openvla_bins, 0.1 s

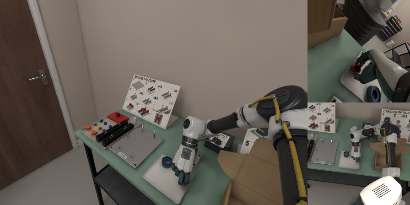R 130 318 568, -4 90 44, -43 39 -82, 24, tips 16 27 124, 24 67 125, 6 66 125, -10 40 63, -21 39 57. Base. Camera 1418, 4 -89 -45

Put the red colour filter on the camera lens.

128 121 124 128 128 128 25 128 128 128 128 128 128 128 128 128 128 128 128 128 128 128 128 128 128
